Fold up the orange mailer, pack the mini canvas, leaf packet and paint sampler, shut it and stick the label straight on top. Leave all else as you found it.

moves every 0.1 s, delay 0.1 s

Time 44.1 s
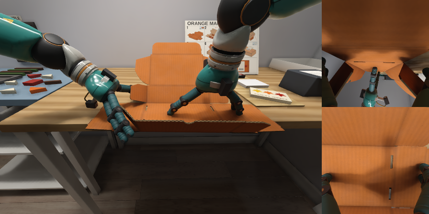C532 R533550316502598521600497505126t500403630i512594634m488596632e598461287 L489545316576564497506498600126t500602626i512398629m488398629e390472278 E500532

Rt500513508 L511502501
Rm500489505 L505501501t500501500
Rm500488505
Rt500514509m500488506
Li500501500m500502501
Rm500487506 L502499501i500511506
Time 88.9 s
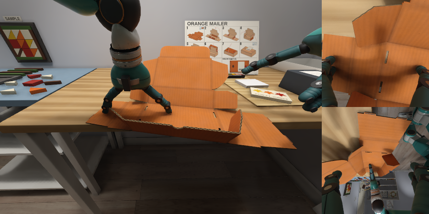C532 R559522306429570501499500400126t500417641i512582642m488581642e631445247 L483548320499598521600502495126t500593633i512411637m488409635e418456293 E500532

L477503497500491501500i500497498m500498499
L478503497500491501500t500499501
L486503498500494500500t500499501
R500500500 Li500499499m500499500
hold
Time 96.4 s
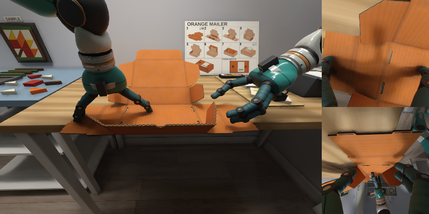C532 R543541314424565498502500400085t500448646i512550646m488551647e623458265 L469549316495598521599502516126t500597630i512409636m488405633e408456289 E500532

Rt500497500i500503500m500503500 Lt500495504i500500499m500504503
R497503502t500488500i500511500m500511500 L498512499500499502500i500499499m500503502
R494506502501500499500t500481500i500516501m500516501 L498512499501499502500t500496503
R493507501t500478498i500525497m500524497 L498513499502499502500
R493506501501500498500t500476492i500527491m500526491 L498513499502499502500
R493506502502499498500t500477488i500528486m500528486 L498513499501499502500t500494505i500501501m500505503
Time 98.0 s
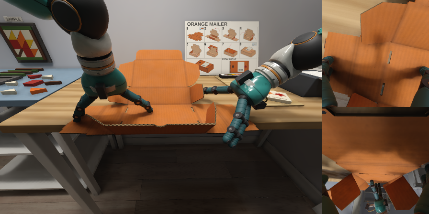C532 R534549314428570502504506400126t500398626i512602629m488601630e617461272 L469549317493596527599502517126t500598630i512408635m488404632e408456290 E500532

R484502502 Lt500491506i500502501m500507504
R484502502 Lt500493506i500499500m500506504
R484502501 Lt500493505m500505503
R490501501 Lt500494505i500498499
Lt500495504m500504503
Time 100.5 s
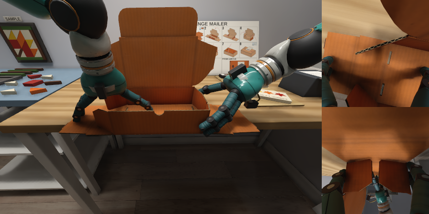C532 R526544313422562501500503400126t500428646i512575646m488577644e617463271 L469549316494596527599502516126t500599629i512408635m488404632e408456289 E500532

Rt500502501i500492503m500497502
Ri500494502m500497501 Lt500491506i500501501m500507504
Rt500502501m500498501 Lt500492506
Rt500502501i500496501 Lm500506504
R497499501500502500500i500497501m500501500 Lt500493506i500500499
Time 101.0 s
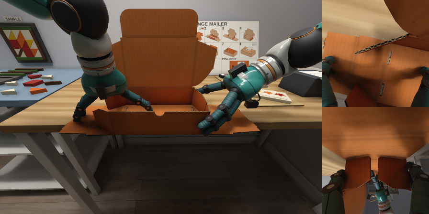C532 R525543312421562502499502400126t500424645i512575646m488577645e618463271 L469549317494596527599502516126t500598629i512410636m488403632e408456289 E500532

R495499500500505500500 Lt500493505i500499499
R495500500500506500500 Lm500505503
R495500499500504500500t500503501m500499500 Lt500494504
R495500500501499500500i500497501 Lt500493505
R495501501501495500500 Lt500491507i500502501m500507504
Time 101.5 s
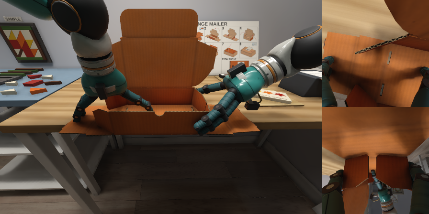C532 R524543312422562507492502400126t500422644i512575646m488579644e618462271 L469549317493596527599502516126t500599629i512409635m488403632e408456289 E500532

R494501501500493500500i500498501 Lt500489508i500503502m500508505
R494501501500492500500t500504502 L497514500i500503502m500509505
R494501501500491500500 Lm500508505
R493501501500491500500 Lt500490507i500501501
R495501500500495500500m500499500 Lt500491506m500507504
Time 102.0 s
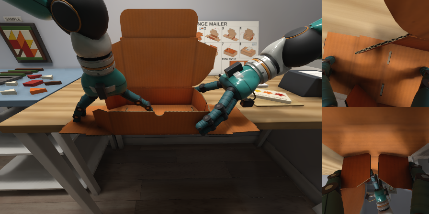C532 R523543313421561499503503400126t500419643i512576646m488580643e616464273 L469549317493596527599502516126t500598629i512411637m488404632e408456290 E500532

R497501499500500499500 Lt500492506i500499500m500506504
R498501499500502499500
R499501499500502500500t500508504i500494503m500497502
R500501499500501500500t500510504i500491503m500494503 Lt500493505i500499499
Rt500511505i500490504m500492504 Lm500505503
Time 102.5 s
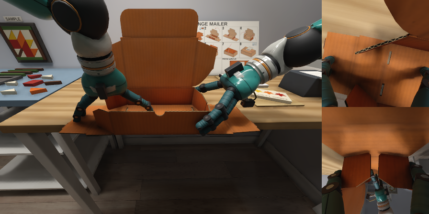C532 R523542312421561501501503400126t500420643i512577646m488580643e617463272 L469549317493596527599502516126t500598629i512409636m488403632e408456290 E500532

Rt500509504i500492503 Lt500494505i500499499
Lt500493505
Rt500511504i500490503m500493503 Lt500491506i500501500m500507504
R499502499500501500500t500520507i500483505m500485505 Lm500506504
Rt500532508i500473506m500475507 Lt500491507i500502501m500507504
R500502500t500535508i500471506m500473507 Lt500488508i500503502m500509505
R500503500500501499500i500471506 Lt500487509i500504502m500510506
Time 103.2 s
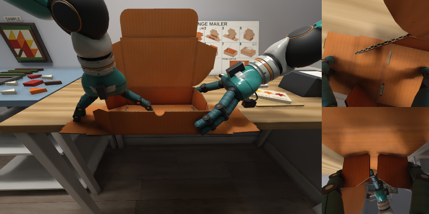C532 R524542312421561502500503400126t500424645i512573646m488573646e617463272 L469549317493596527599502516126t500599628i512410636m488404632e409456290 E500532

Ri500471506 Li500503502
R501505499499501500500t500531507 Lt500488509
Rt500527507i500476506m500479506 Lm500509505
R501505500500501499500t500523506i500480505m500482505
Rt500520506i500482505m500485505 Lt500490507i500500501m500507505
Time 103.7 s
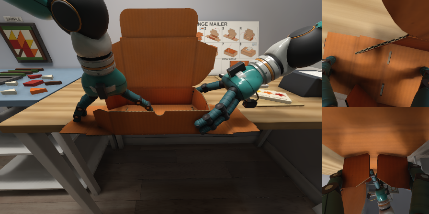C532 R524542312421561503499503400126t500425645i512573647m488572646e617463271 L469549317494596527599502516126t500598629i512411637m488404632e408456290 E500532

R500504500t500518506i500481505m500486505 Lt500492506i500499499m500506504
Rt500517506i500483505m500487505 Lt500493505i500498498m500505503
Rt500516506 L496505498498498501500t500484511i500506503m500514508
Ri500484505m500486505 L495487494497495499500t500475515i500514507m500521511
Rt500519506i500483505m500484505 L490469491495490494500t500466517i500521509m500528513
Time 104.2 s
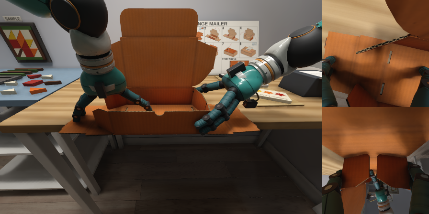C532 R524542312421561502499502400126t500422644i512573647m488573646e617463271 L469548316493597525598502518126t500594633i512413638m488408635e408455289 E500532

Rt500520506i500482505m500482505 L482458490492485489500t500473511i500517507m500521509e465474476
Rt500520506i500481505m500481505 L475460489488481485500t500513493i500489495m500490495e457476467
L471467490485478482500t500522490m500483493
Rt500518506i500482505m500484505 L475478494487480484500
Ri500483505m500486505 L487491498493489492500
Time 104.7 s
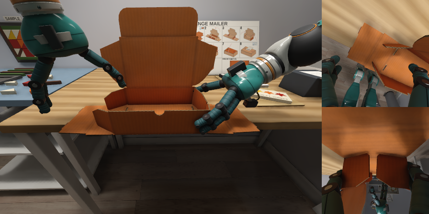C532 R524542312421561502499502400126t500424644i512572647m488572646e618462271 L457528310513599507585485550126t500585639i512415639m488415639e389445275 E500532

hold
Rt500517505i500484504m500487504
R500500501500500500500t500517506m500486505 L500500500500500500500
hold
hold
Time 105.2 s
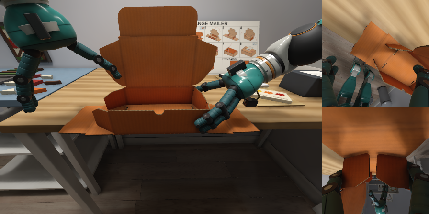C532 R524541312421561502499502400126t500424644i512572647m488572647e618462271 L456526309517598504582484555126t500589636i512412638m488412638e385445270 E500532

hold
hold
R502507500500501499500t500519506i500484505m500485504 L491500500493490492500
R502511499500502499500 L483498500487480484500
R502510499i500483505 L480501501485477481500
Rt500519506m500483505 L483505502485476481500
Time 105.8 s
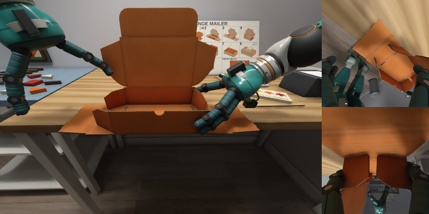C532 R524542312421561503498503400126t500423644i512572647m488573646e618463271 L451525309531595497567480572126t500589636i512412638m488412638e380446266 E500532

Rt500519506 L486508504485476481500
Rm500484505 L490511504485476481500
L496517505485476481500
L504521506486476482500
L515526507488479484500
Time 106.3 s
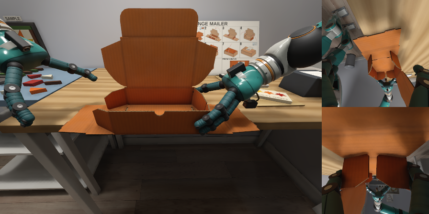C532 R524542312421561503498502400126t500423644i512572647m488572646e618463271 L447532311565576494521490597126t500589636i512412638m488412638e373454257 E500532

L522528507490484488500
L516519505494491493500
hold
hold
Rt500518506i500484504m500485505
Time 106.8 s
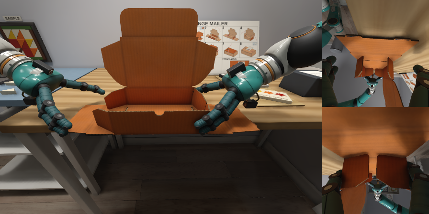C532 R524542312421561503498502400126t500423644i512572647m488572646e618463271 L454540314577564500500501600126t500589636i512412638m488412638e373465260 E500532

L501500500t500498502i500504503m500504503
L504501500t500490507i500512508m500512508
L507501500500501499500t500489508m500512508
L508501501t500488507i500512506m500513506
L508501501500501499500t500489504i500513503m500514503
L508501500500502499500t500490502i500512502m500512501e504501506
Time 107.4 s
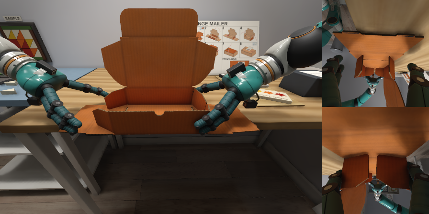C532 R524542312421561503498502400126t500422644i512572647m488572646e618463271 L456540314577564499501500600126t500579644i512423645m488424645e374465261 E500532

L508501500500502499500i500512501m500512500e504501506
L508501501500501499500t500497500i500512500m500511500e503502504
L507502501500501499500t500494500i500511500m500512500e503503504
L505501500500501499500t500490500i500511500m500512500
Lt500490500i500511500m500512500
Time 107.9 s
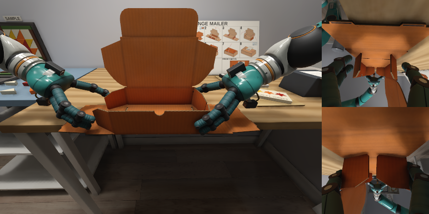C532 R524542312421561503498502400126t500422644i512572647m488572646e618463271 L461541314578562497504500600108t500568646i512443647m488443647e376466264 E500532

Lt500491500i500511500m500512500
L500501501t500491500i500511500m500512500
Lt500491500i500512500m500512500
L501501500500501500500t500490500i500512500m500512500
Lt500490500i500512500m500499500
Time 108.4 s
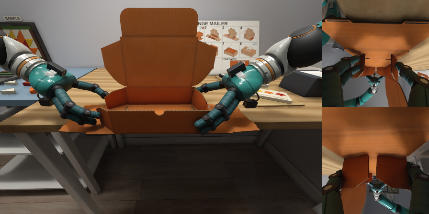C532 R524542312421561503498502400126t500422644i512572647m488572646e618463271 L461541314579562497504500600076t500552646i512459647m488460647e376467264 E500532

Lt500490500i500512500
Lt500490500i500507500
Lt500489500i500506500
Ri500485504m500486504 L502501500500501500500t500488500i500504500
Lt500495500i500501500m500501500
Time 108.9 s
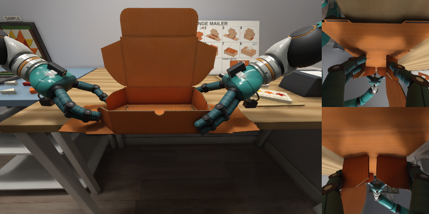C532 R524542312421561503498502400126t500422644i512572647m488572646e618463271 L461541314579562496505500600055t500538646i512473647m488460647e376467264 E500532

L502500501t500497499i500504499m500505500
Rt500517506 L502500501
Rm500488504 L502500501500501500500t500495498i500507498m500508499
Ri500486504 L502500500i500506499
Rt500517506 L502500501i500505499
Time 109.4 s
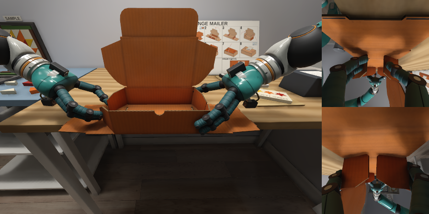C532 R524542312421561503498502400126t500422644i512572647m488572646e618463271 L462541314578562495506500600043t500531645i512478646m488464647e377467265 E500532

L503500501t500497500i500504500m500504500
L503500500t500497500
L504500500t500497500i500503500m500504500
L504500500
L504500500
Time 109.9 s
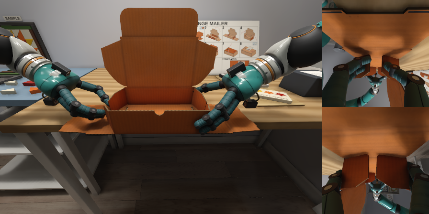C532 R524542312421561503498502400126t500422644i512572647m488572646e618463271 L464541314578562495507500600033t500527644i512484645m488470646e378467265 E500532

L504500500
L505500501
L508500500
L510501500500500499500t500497500i500496500m500503500
L512501500t500496500i500497500m500504500
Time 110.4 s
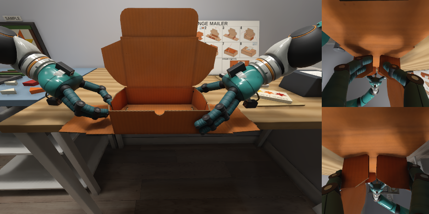C532 R524542312421561503498502400126t500422644i512572647m488572646e618463271 L466541314578562495507500600030t500525644i512485645m488472646e378467266 E500532

L513501499500501498500t500495500i500498500m500504500
L512501499t500495499m500505499
L508500499t500495498i500501499m500505499
L507500499499500500500t500494498i500502499m500506499
Lt500496499i500501500m500505500
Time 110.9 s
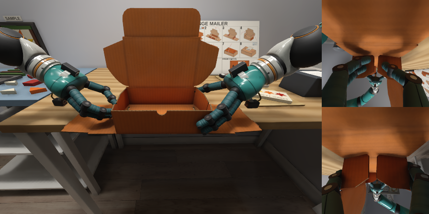C532 R525542312421561503498502400126t500422644i512572647m488573646e618463271 L469541314580560495507499600027t500522644i512483645m488473646e379469268 E500532

Lm500504500
L506500499t500499500i500498500m500503500
L512500499t500500501i500498501
L520500499t500501501i500497501m500501500
L525500499t500502501
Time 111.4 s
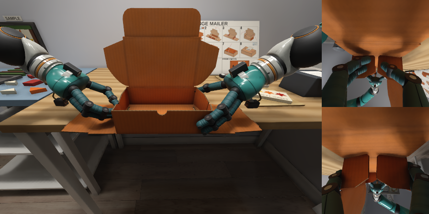C532 R525542312421562503498502400126t500422644i512573647m488573646e618463271 L471541314579561495507500600025t500520643i512482645m488474645e380469268 E500532

Rt500522507m500492503 L528500499500501499500i500498500m500500501
L529500499t500503501
L522500500
L511501500
hold
